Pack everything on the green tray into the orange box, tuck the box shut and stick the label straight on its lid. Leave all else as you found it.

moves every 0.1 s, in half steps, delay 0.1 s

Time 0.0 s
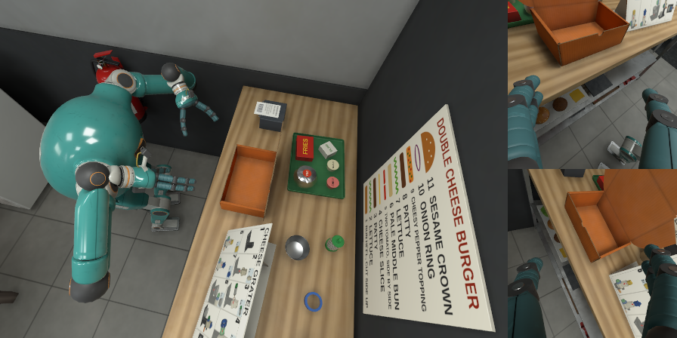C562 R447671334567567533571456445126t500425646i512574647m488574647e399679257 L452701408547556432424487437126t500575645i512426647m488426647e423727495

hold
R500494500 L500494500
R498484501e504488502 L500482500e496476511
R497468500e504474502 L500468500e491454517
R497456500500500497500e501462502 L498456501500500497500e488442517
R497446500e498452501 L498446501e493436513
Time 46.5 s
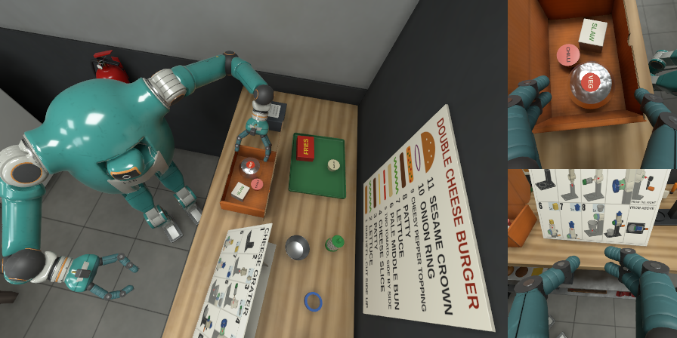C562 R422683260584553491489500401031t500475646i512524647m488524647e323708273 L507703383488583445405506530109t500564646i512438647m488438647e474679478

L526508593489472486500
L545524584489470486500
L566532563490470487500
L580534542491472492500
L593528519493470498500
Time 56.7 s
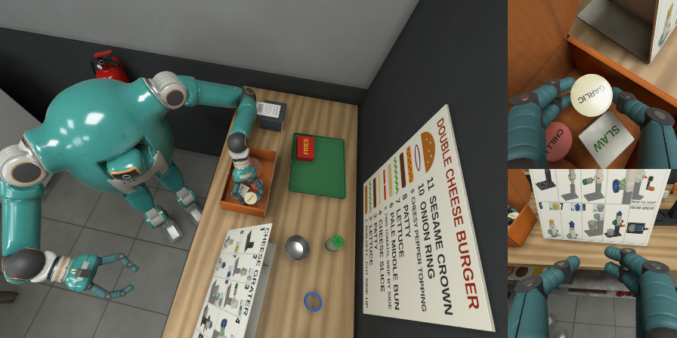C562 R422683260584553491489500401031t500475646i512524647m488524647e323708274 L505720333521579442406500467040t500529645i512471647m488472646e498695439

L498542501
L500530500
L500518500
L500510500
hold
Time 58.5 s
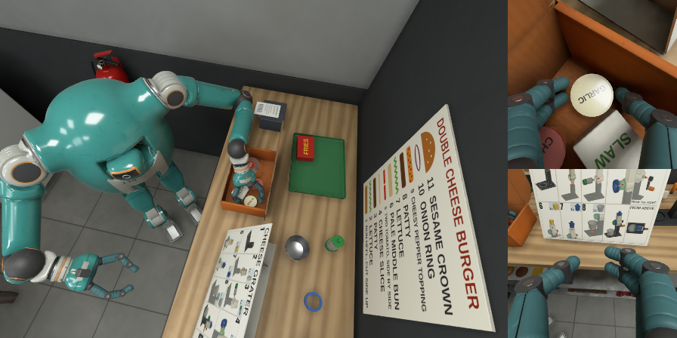C562 R422683260584553490489500401031t500475646i512524647m488524647e323708274 L505727333521579442406500466061t500538646i512463647m488459646e495698440

L500496500m500499500
L500476503
L500448503m500503500
L499420506m500505500
L498406514e532446498
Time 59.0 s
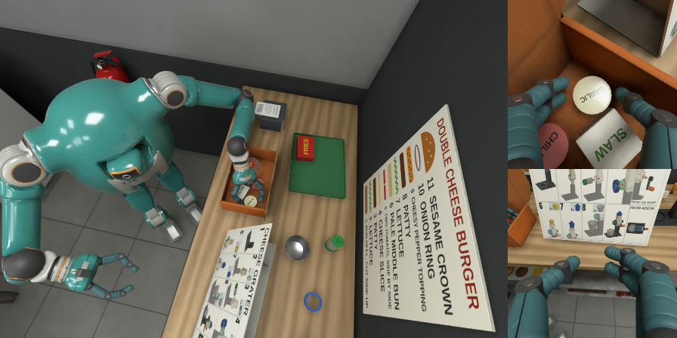C562 R422683260584553490489500401031t500475646i512524647m488524647e323707273 L505720334521579442406500466061t500538646i512462647m488458647e499694439

L500418546501500504500e514442535
L504442578500502507500
L509462599502502509500
L509476607503500508500
L510482608503500508500e434506584
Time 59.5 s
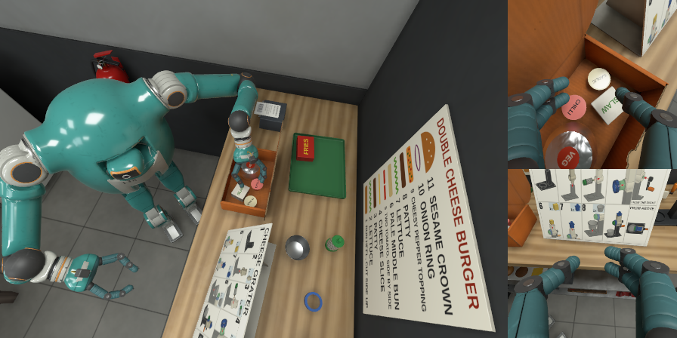C562 R422683260584553491489500401031t500475646i512524647m488524647e323708274 L506703352517580443406496467059t500539646i512462647m488462647e494682458

L512486610503502508500e425524573
L516488612503502508500
L520490608502502506500
L525498607499502506500
L533502608498504504500
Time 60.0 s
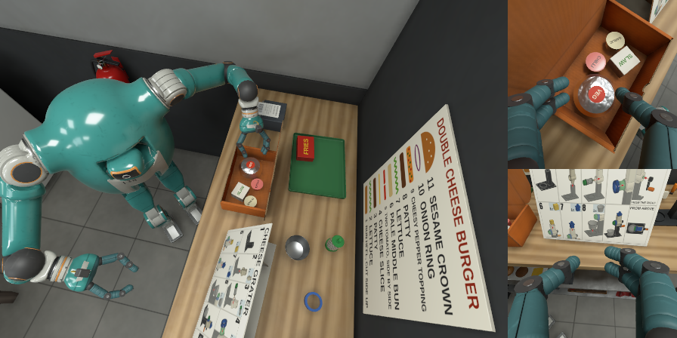C562 R422683260584553491489500401031t500475646i512524647m488524647e323708273 L510699381511582444405491469059t500539646i512462647m488462647e474688474

L544508600497506502500
L558514589496510501500
L577518570494516499500
L593520552496520498500
L603520529499526496500
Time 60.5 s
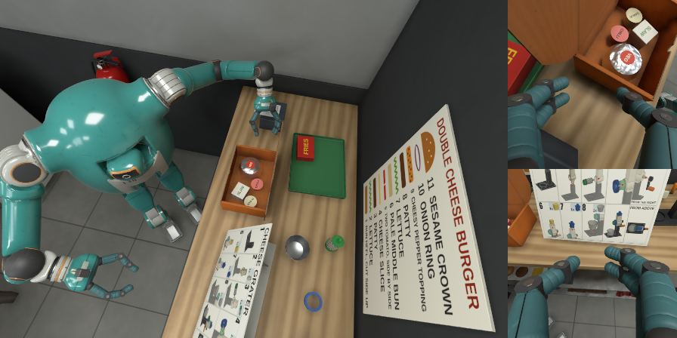C562 R422683260584553491489500401031t500475646i512524647m488524647e323708273 L526702404504579439403489479059t500539646i512462647m488462647e469690476

L608516513501528494500
L609508507502526493500
L608500505503524490500
L605490505504522489500
L597484508504518489500
